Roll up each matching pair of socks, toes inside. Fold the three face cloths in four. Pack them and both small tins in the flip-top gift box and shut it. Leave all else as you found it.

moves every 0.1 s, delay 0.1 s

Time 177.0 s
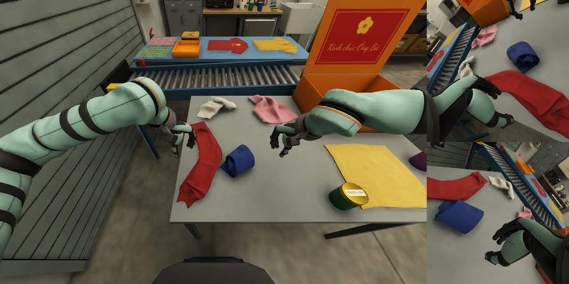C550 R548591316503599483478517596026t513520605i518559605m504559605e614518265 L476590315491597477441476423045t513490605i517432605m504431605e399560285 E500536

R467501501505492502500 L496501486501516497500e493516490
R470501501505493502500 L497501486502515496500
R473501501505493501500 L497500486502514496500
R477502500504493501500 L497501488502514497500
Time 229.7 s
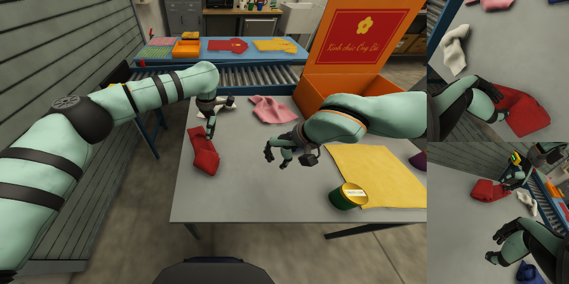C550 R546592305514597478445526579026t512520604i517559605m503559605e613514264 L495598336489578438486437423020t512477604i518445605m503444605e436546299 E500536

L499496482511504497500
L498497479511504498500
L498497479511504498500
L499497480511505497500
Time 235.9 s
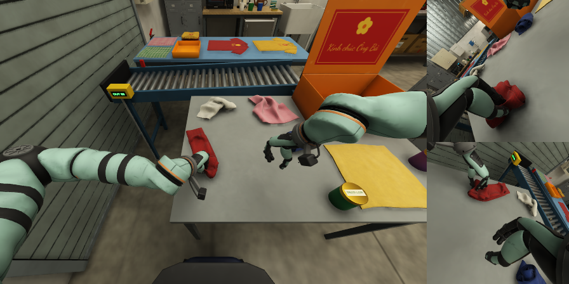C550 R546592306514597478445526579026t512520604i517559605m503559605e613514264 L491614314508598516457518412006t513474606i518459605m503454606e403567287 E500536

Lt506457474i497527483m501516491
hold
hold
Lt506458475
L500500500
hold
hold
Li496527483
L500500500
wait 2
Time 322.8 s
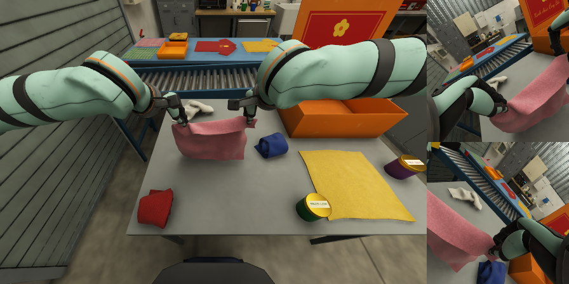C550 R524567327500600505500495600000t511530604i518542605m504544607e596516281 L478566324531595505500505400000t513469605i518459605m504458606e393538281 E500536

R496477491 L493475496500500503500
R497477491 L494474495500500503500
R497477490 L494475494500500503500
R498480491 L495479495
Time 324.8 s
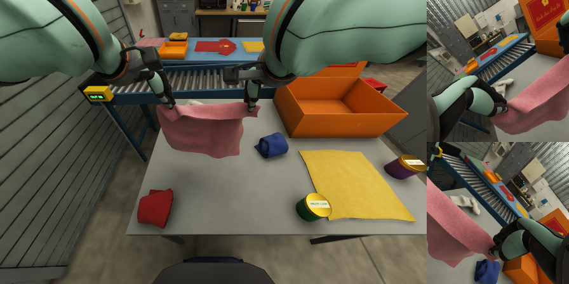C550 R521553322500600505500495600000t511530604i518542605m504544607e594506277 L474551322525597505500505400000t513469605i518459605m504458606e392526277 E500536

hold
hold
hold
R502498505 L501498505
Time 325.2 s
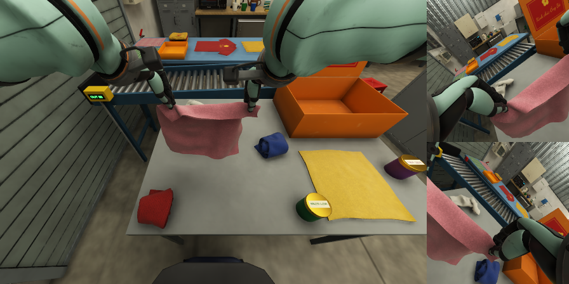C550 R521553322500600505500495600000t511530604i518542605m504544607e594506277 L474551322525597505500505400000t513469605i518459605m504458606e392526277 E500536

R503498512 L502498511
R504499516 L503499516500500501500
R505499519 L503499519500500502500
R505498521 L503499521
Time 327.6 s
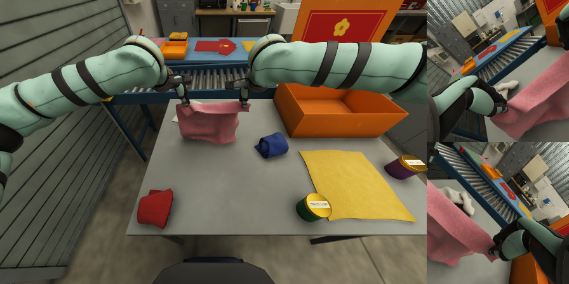C550 R524573350500600505500495600000t511530604i518542605m504544607e590524288 L477572351522597506500506400000t513469605i518459605m504458606e403543288 E500536

R501514481 L499514482
R501514481 L499514481
R500514481 L499514481
R501514482 L499514482
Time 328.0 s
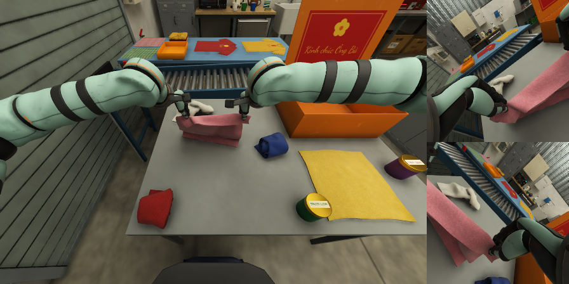C550 R524580343500600505500495600000t511530604i518542605m504544607e593526287 L477579343522597506500506400000t513469605i518459605m504458606e399546286 E500536

R501515482 L500516482
R501516482 L500516482
R501516482 L499516482
R501516482 L499516482
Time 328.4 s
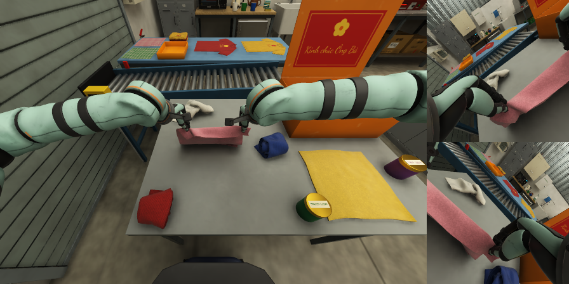C550 R524587336500600505500495600000t511530604i518542605m504544607e594528287 L477586336523597506500506400000t513469605i518459605m504458606e396549285 E500536

R500516481e500505501 L499516481
R500516481 L499516481
R501516481 L499516481
R501517479 L499517479
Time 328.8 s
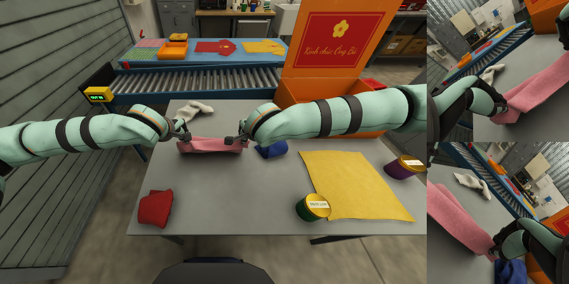C550 R524596328500600505500495600000t511530604i518542605m504544607e595531288 L477594329523597506500506400000t513469605i518459605m504458606e394553283 E500536

R501516478 L500516478
R501516477 L500516477
R500516477 L499516477
R500514480 L499513480
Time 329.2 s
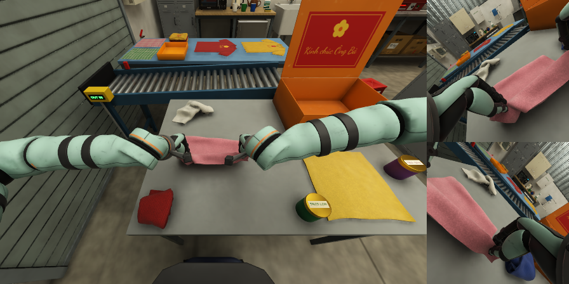C550 R524602321500600505500495600000t511530604i518542605m504544607e595535288 L477601321522597506500506400000t513469605i518459605m504458606e393558281 E500536

R501510484 L499510485
R501505490 L500505491
L500501496
hold
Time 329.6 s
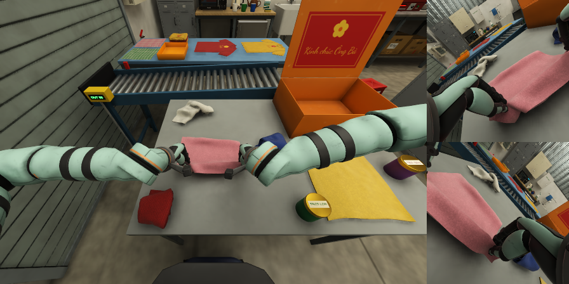C550 R524607314500600505500495600000t511530604i518542605m504544607e595538289 L477606315523597505500506400000t513469605i518459605m504458606e392561280 E500536

hold
R501494500 L499494500
R501489501 L499490501
R501486502 L500486502
R500485503 L500484503
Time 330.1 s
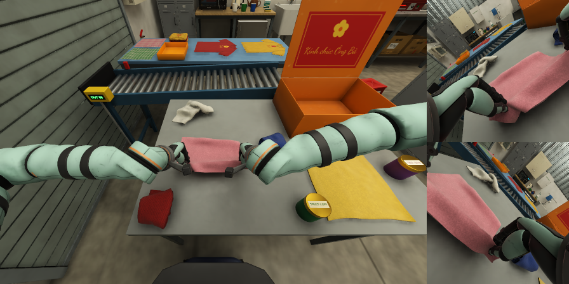C550 R524605315500600505500495600000t511530604i518542605m504544607e595537289 L477604315523597505500506400000t513469605i518459605m504458606e392560280 E500536

R500483503 L499483503
R501482503 L499483504
R501482504 L500482504
R501483505 L500482504
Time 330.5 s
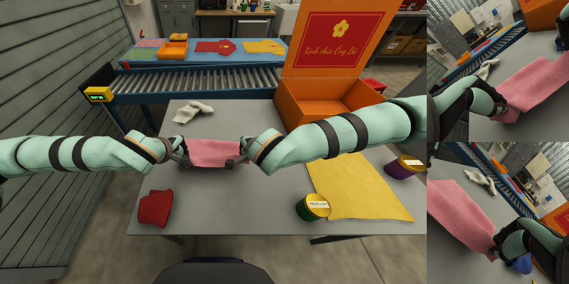C550 R524599316500600505500495600000t511530604i518542605m504544607e596532288 L477597317522597505499506400000t513469605i518459605m504458606e392556281 E500536

R501482506 L499482506
R500482506 L499482506
R500481507 L500481507
R501481508 L500481508
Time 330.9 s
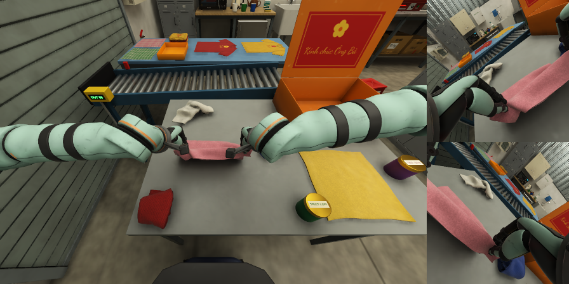C550 R524592319500600505500495600000t511530604i518542605m504544607e596528286 L477590319522597505500505400000t513469605i518459605m504458606e392551282 E500536

R501482509e499490497 L500482509
R501483510 L499483510
R501486510 L499486510
R501489511 L499489511
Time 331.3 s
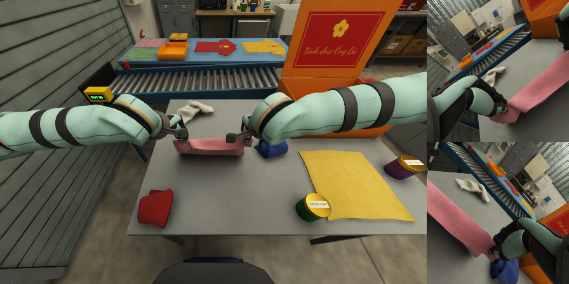C550 R524585324500600505500495600000t511530604i518542605m504544607e596524285 L477583324522597505500505400000t513469605i518459605m504458606e393547283 E500536

R501492513 L500492513
R501494514 L500494514
R501496515 L500495516
R500497516 L499496517
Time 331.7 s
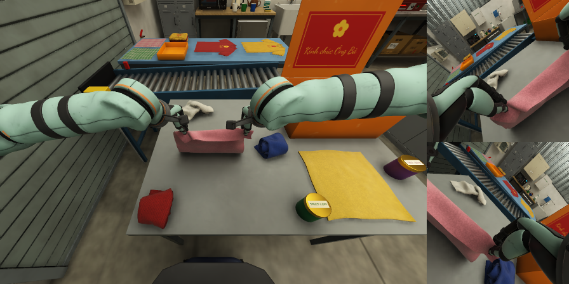C550 R524581330500600505500495600000t511530604i518542605m504544607e596524285 L477580330522597505499505400000t513469605i518459605m504458606e395546284 E500536

R500497517 L499497517
R501497516 L499498516
R501499515 L499499515
R501501514 L499501513
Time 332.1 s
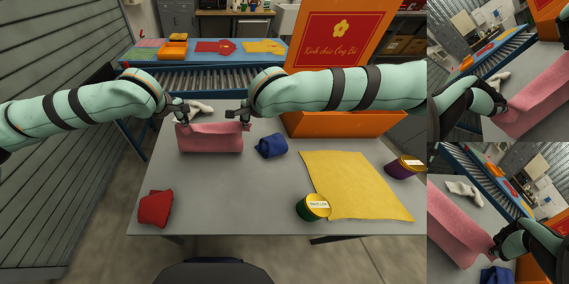C550 R524581337500600504500496600000t511530604i518542605m504544607e594525286 L477579337522597505499505400000t513469605i518459605m504458606e397547285 E500536

R501504513 L500504513
R501507512 L500507512
R501509512 L499509512
R501509511 L499509511
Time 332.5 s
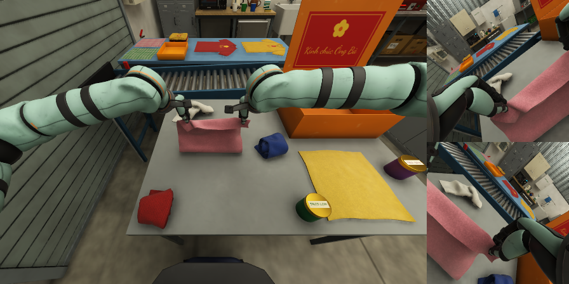C550 R524583343500600504500496600000t511530604i518542605m504544607e593528288 L477581343522597505499505400000t513469605i518459605m504458606e399549287 E500536

R501509510 L499509511
R501509510 L499509510
R501510510 L500510509
R501510510 L499510510
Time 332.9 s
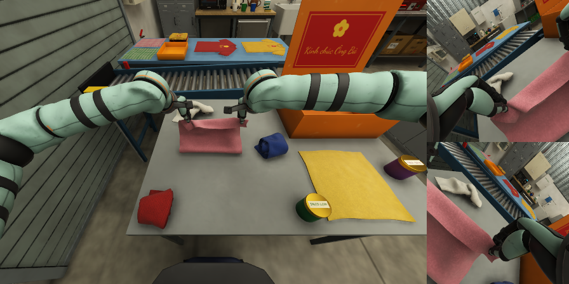C550 R524588349500600505500495600000t511530604i518542605m504544607e591532290 L477586349522597505499505400000t513469605i518459605m504458606e401552288 E500536

R501510509 L499511510
R501511508 L499511508
R501509507 L499509506
R501506505 L499506505
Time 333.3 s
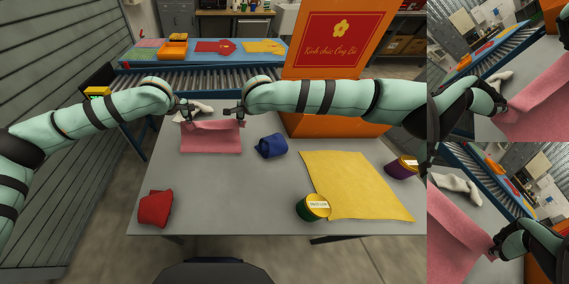C550 R524593353500600504500496600000t511530604i518542605m504544607e589535291 L477592353522597505499505400000t513469605i518459605m504458606e403556288 E500536

R501503502
hold
hold
hold
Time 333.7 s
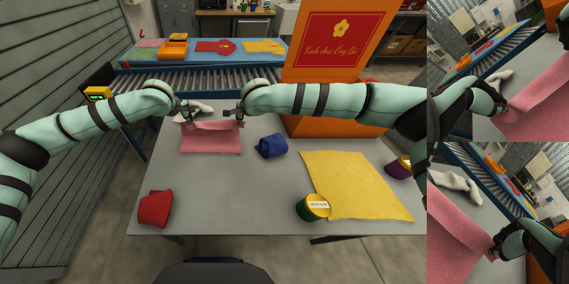C550 R524595355500600505500495600000t511530604i518542605m504544607e589537292 L477594355522597505499505400000t513469605i518459605m504458606e403557289 E500536

R500500501499500500500 L499501502499500501500
R499502504 L499504505498500501500
R499504506498500500500 L499505506497500500500
R499505507497500500500 L499506507497500500500
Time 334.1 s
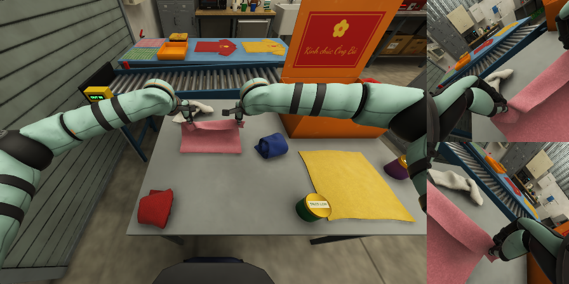C550 R524596356500600503500497600000t511530604i518542605m504544607e588538292 L477595356522598503499503400000t513469605i518459605m504458606e404557289 E500536

R498506507497500500500 L499506507497500501500
R499506507497500500500 L499507507497500501500
R499507505496500500500 L499508505496500501500
R499508503495500500500 L499508503495500501500
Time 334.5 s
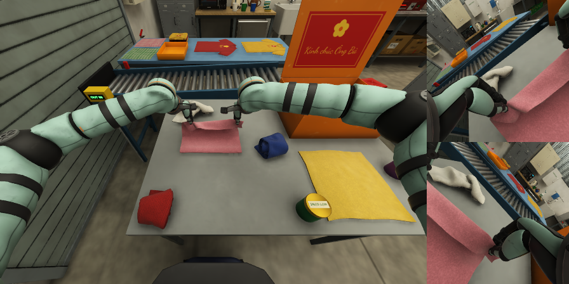C550 R523599359500600499500501600000t511530604i518542605m504544607e584540294 L476598359521598499500499400000t513469605i518459605m504458606e407559290 E500536

R500509500493500500500 L500509500494500501500
R500510497491500500500 L500510497492500501500
R501510495490500500500 L500510495490500500500
R500509493490500500500 L499509493490500500500
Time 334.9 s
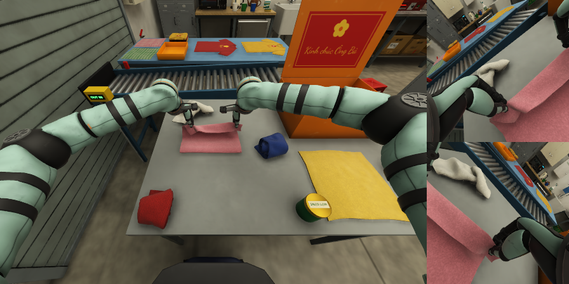C550 R523604359500599486500514599000t511530604i518542605m504544607e581542295 L476604359520597487500487401000t513469605i518459605m504458606e410560292 E500536

R500507490491500500500 L499507491491500500500
R501504488492500500500 L500504488492500500500
R501503486493500500500 L500503486492500500500
R501502486493500500500 L500502486493500500500
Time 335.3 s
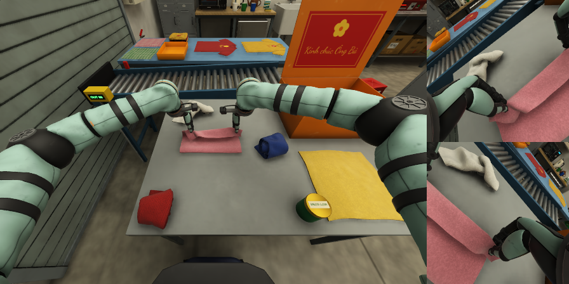C550 R523608355500597474500526597000t511530605i518542605m504544607e579544296 L476607356521595475500475403000t513469605i518459605m504458606e412560292 E500536

R500501487494500500500 L500501487495500501500
R500500490496500500500 L499500490496500501500
R500499494 L499499494497500500500
hold
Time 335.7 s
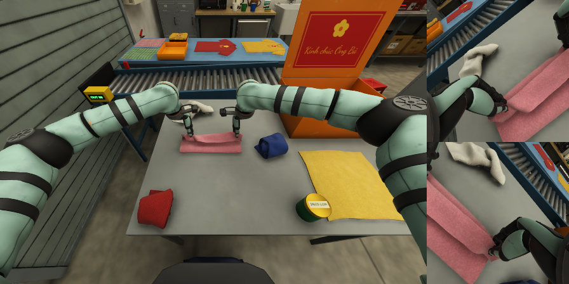C550 R523609350500594466500534594000t511530605i518542605m504544607e580544296 L476608350520592467500466406000t513469605i518459605m504458606e411560292 E500536

hold
R501493497501500500500 L500494497502500500500
R501488495503500500500 L500488495503500500500
R501484494504500500500e505489498 L500483494504500500500
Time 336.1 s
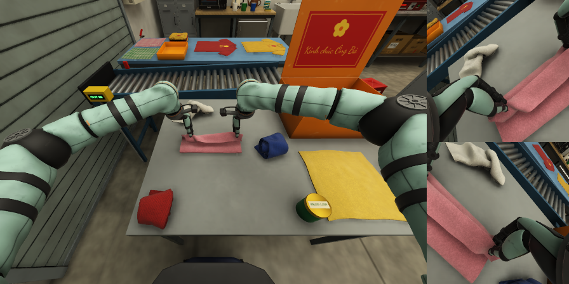C550 R523607349500594467500533594000t511530605i518542605m504544607e580543295 L476607350521592468500467405000t513469605i518459605m504458606e411559292 E500536

R500482493504500500500 L500482493505500500500
R500481493505500500500 L499481493505500500500
R500480493505500500500 L500479493505500500500
R501480492505500500500 L500479492505500501500
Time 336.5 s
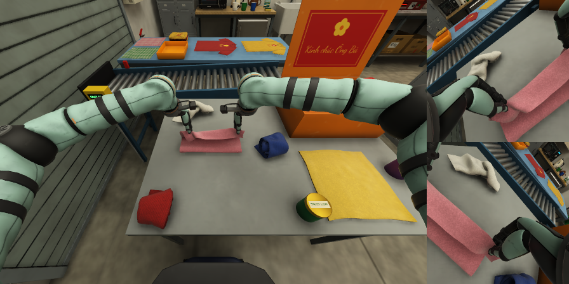C550 R523600347500597474501526597000t511530605i518542605m504544607e584537294 L476599347521595475500474403000t513469605i518459605m504458606e407556290 E500536

R501480492504500500500 L500480492504500501500
R501481492504500500500 L500481492504500500500
R500482492504500500500 L500482492504500500500
R500482492504500500500 L500482492504501500500
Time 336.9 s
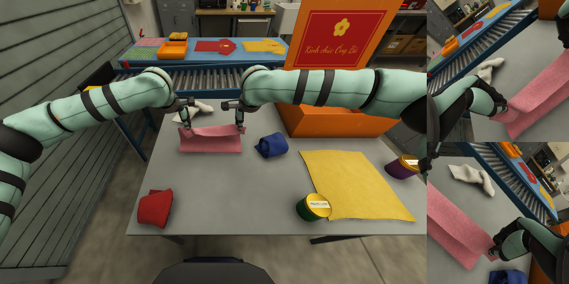C550 R523593345500598480500520598000t511530605i518542605m504544607e587532292 L476592345520596481500481402000t513469605i518459605m504458606e404551289 E500536

R500482492503500500500 L500482491503501500500
R501482491503500500500 L500482491503500500500
R500482490504500500500 L500482491504500500500
R500482490504500500500 L500483490504500500500
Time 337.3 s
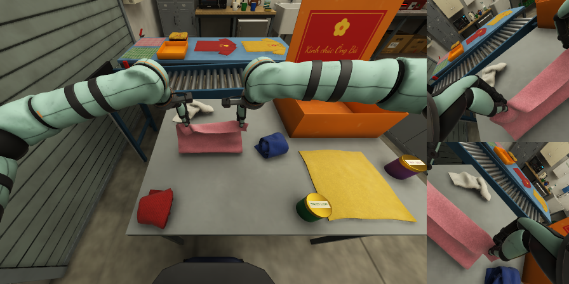C550 R523585341500599487500513599000t511530604i518542605m504544607e589528290 L476584341520597487500487401000t513469605i518459605m504458606e402547288 E500536

R501483490503500500500 L500483490503500500500
R500484490503500500500 L500483490503500500500
R500484490503500500500 L500484489503500500500
R500483489502500500500 L500484489503500500500
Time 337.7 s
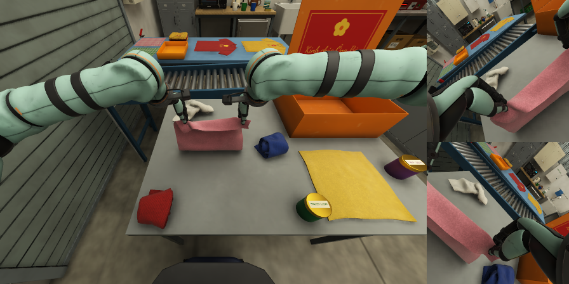C550 R523579338500600492501508600000t511530604i518542605m504544607e591523287 L476578338521598492500492400000t513469605i518459605m504458606e399544287 E500536

R501484488502500500500 L500483488502500500500
R501484488503500500500 L500484488502500500500
R500484487503500500500 L500484488503500501500
R500484487502500500500 L500485487503500501500
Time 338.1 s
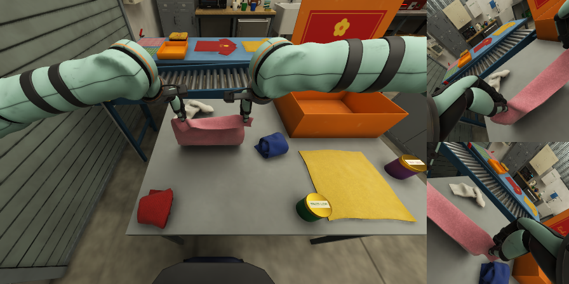C550 R523572333500600496501504600000t511530604i518542605m504544607e593519285 L476572333521598496500496400000t513469605i518459605m504458606e398539285 E500536

R500486487502500500500 L500486486502500500500
R500487487 L500487487
R500489487501500500500 L500489487501501500500
R500491487 L500491487
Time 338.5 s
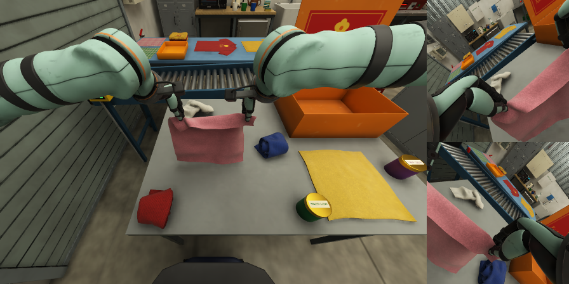C550 R523566328500600499501501600000t511530604i518542605m504544607e594515282 L476565328521598500500500400000t513469605i518459605m504458606e396535283 E500536

R501493486 L500493486
R501495487 L500495487
R500496490 L500496490
R500497494 L500497494
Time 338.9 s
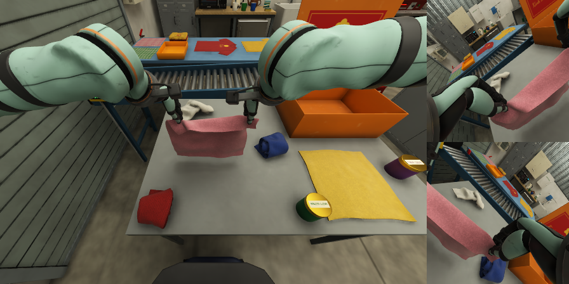C550 R523564322500600500501500600000t511530604i518542605m504544607e595512280 L476563322520598500499500400000t513469605i518459605m504458606e395532282 E500536

hold
hold
hold
L500498499
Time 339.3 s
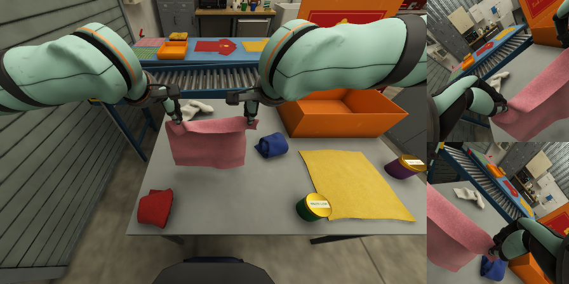C550 R523564322500600500501500600000t511530604i518542605m504544607e595512280 L476563322520598500499500400000t513469605i518459605m504458606e395532281 E500536

hold
hold
hold
hold
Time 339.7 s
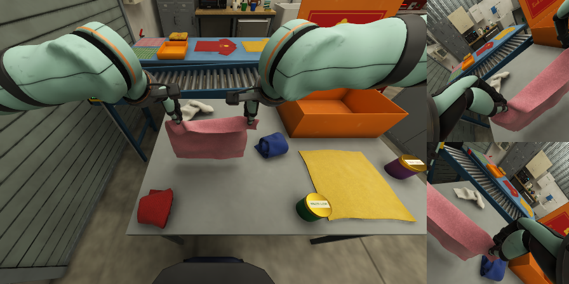C550 R523564322500600500501500600000t511530604i518542605m504544607e595512280 L476563322520598500499500400000t513469605i518459605m504458606e395532282 E500536

hold
hold
hold
hold
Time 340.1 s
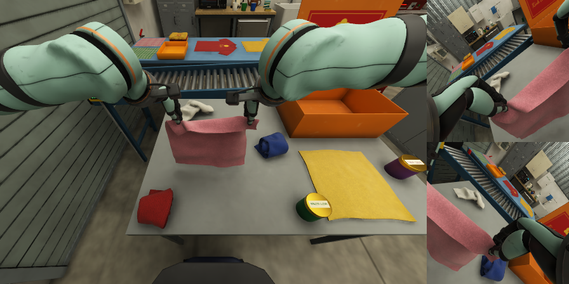C550 R523564322500600500501500600000t511530604i518542605m504544607e595512280 L476563322520598500499500400000t513469605i518459605m504458606e395532282 E500536

hold
hold
hold
hold
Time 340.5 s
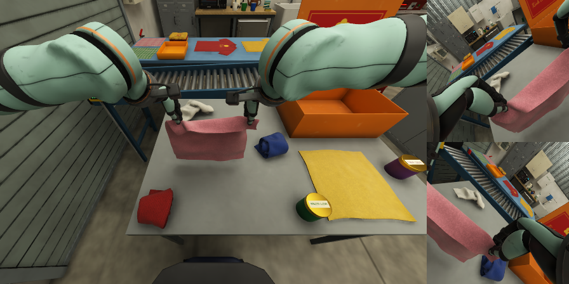C550 R523564322500600500501500600000t511530604i518542605m504544607e595512280 L476563322520598500499500400000t513469605i518459605m504458606e395532282 E500536

hold
hold
hold
hold
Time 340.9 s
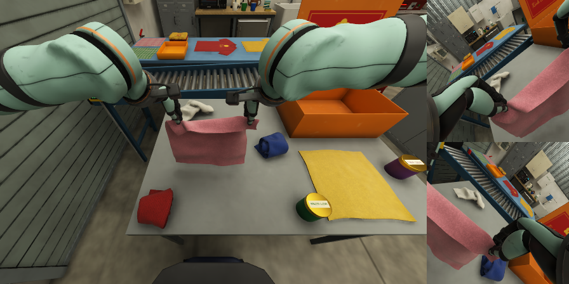C550 R523564322500600500501500600000t511530604i518542605m504544607e595512280 L476563322520598500499500400000t513469605i518459605m504458606e395532282 E500536

hold
hold
hold
hold
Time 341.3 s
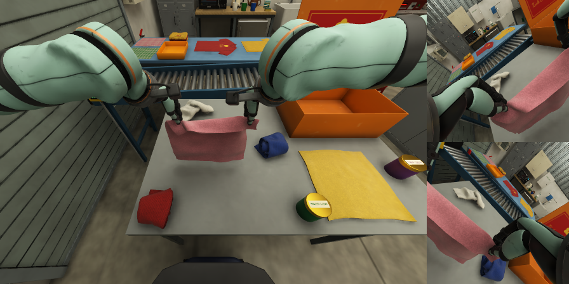C550 R523564322500600500501500600000t511530604i518542605m504544607e595512280 L476563322520598500499500400000t513469605i518459605m504458606e395532282 E500536

hold
hold
hold
R500502500 L500502500
